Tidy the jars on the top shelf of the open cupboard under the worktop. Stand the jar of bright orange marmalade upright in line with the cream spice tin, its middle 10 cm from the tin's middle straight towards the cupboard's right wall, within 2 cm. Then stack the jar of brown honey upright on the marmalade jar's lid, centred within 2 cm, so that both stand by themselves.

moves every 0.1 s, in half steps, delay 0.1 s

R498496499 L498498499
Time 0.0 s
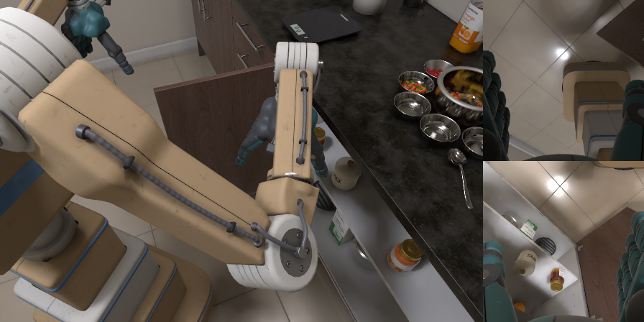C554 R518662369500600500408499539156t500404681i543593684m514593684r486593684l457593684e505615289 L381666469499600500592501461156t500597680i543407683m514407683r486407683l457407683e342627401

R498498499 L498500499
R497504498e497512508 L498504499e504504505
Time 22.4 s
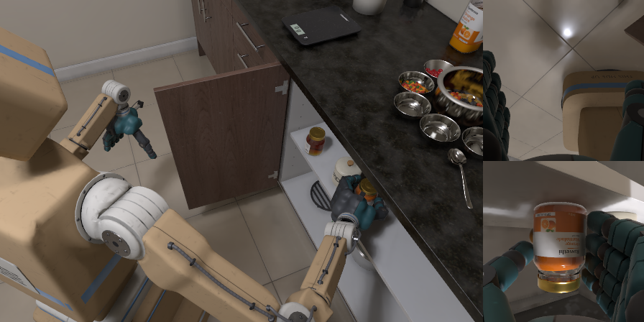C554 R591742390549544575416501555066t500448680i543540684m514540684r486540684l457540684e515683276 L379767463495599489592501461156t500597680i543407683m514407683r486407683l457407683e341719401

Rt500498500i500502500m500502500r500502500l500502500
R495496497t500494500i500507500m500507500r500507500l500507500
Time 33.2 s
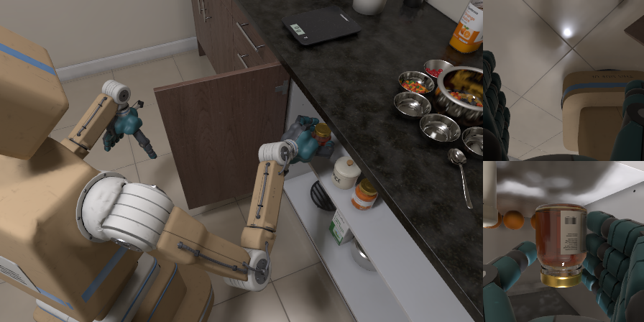C554 R558723435563546563429500570059t500453680i543538684m514538684r486538684l457538684e498712315 L379766462495599489592500461156t500597680i543407683m514407683r486407683l457407683e341719400

R518434422501510498500
R521438421501510498500
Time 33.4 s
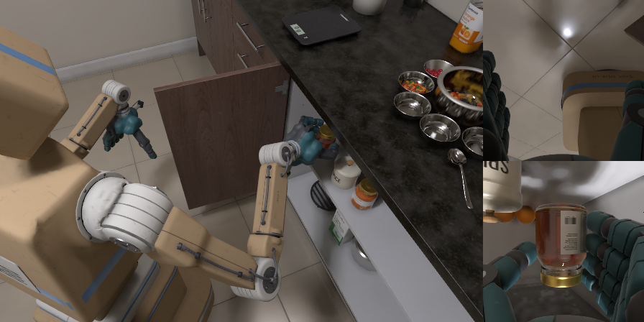C554 R560716427565546561432500573059t500453680i543538684m514538684r486538684l457538684e505707307 L379766463495599489592500461156t500597680i543407683m514407683r486407683l457407683e341719400

R529444419501512498500
R539450418500512500500
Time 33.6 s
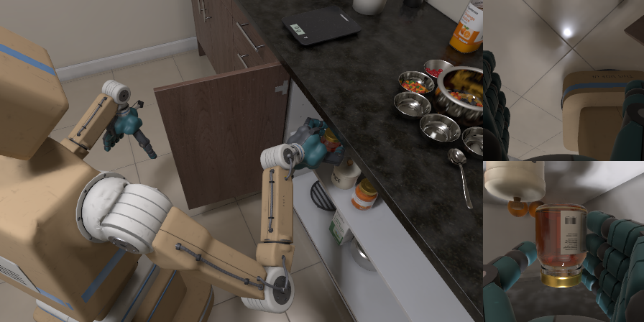C554 R563711418567545559435500576059t500453680i543538684m514538684r486538684l457538684e511699299 L379766463495599489592500461156t500597680i543407683m514407683r486407683l457407683e341719400

R549466420500512500500
R558480425499512497500
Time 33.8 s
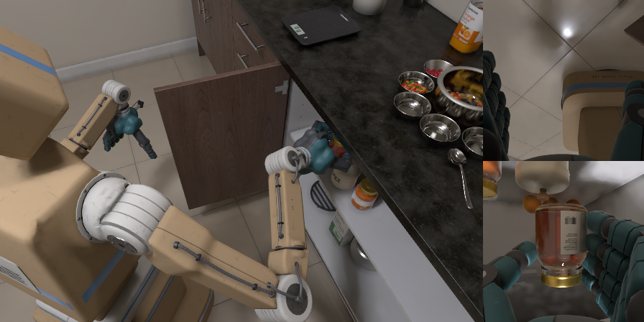C554 R568707409569546556438499578059t500453680i543538684m514538684r486538684l457538684e518687290 L379766463495599489592500461156t500597680i543407683m514407683r486407683l457407683e341719401

R568498432499512497500
R570508440499512497500
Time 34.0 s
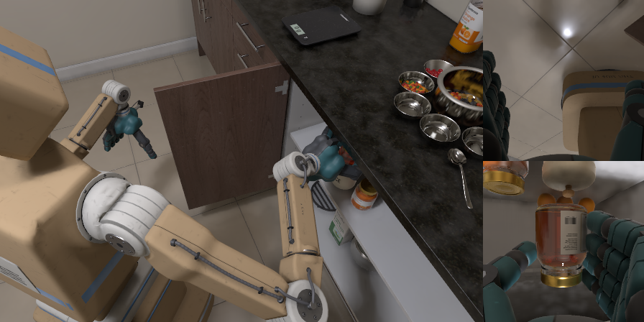C554 R576708402572545553441499581059t500453680i543538684m514538684r486538684l457538684e522677284 L379766463495599489592500461156t500597680i543407683m514407683r486407683l457407683e341719401

R566512447498512499500
R553510455500508500500
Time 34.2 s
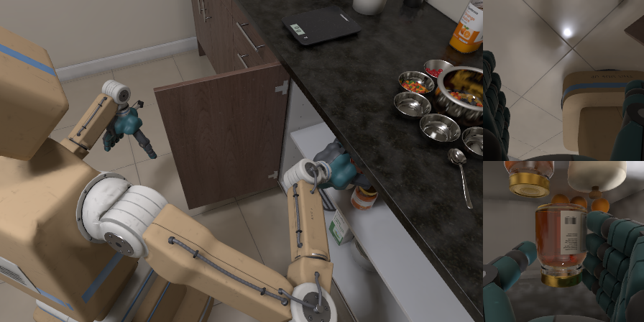C554 R584710396574546549445500583059t500453680i543538684m514538684r486538684l457538684e523672282 L379767463495599489592501461156t500597680i543407683m514407683r486407683l457407683e341719401

R537512467501506498500
R525516475
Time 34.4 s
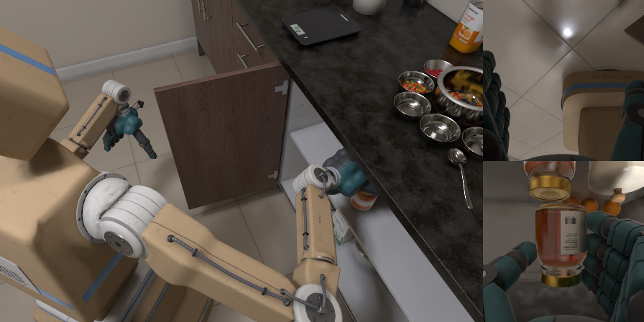C554 R589712393575545548446499584059t500453680i543538684m514538684r486538684l457538684e523670280 L379766463495599489592501461156t500597680i543407683m514407683r486407683l457407683e341719401

R510520487498504499500
R501516494
